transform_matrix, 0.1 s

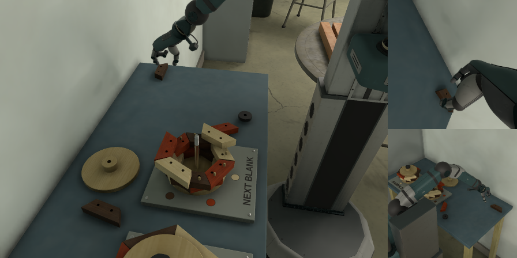R -88 -694 98, -30 -7 -95, 17 -99 2, 30, tips 15 15 124, 15 78 125, 7 43 74. Base. Camera 848 -402 631, -73 -15 -66, -19 98 -1
matrix: 0.941 0.165 -0.296 -0.088 0.151 -0.986 -0.070 -0.694 -0.303 0.021 -0.953 0.098; gripper: 0.030; thumb: 0.015 0.015 0.124; index: 0.015 0.078 0.125; middle: 0.007 0.043 0.074
base: 0.000 0.000 0.000

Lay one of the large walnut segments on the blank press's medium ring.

matrix: 0.959 0.079 -0.273 -0.138 0.073 -0.997 -0.031 -0.725 -0.274 0.009 -0.962 0.077; gripper: 0.031; index: 0.015 0.079 0.125
